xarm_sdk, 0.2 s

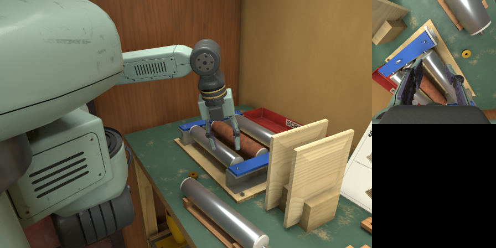R 630 29 119, 22 -6 -97, -56 81 -18, 52. Base. Camera 104 -343 477, 65 64 -42, 68 -73 -6
arm.set_servo_cartesian([629.7, 28.7, 119.1, -169.6, 8.2, -144.0])
arm.set_gripper_position(367)
base.move(0.0, 0.0, 0.0)

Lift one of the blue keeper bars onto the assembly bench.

arm.set_servo_cartesian([647.4, -2.3, 128.2, -177.2, 8.2, -169.3])
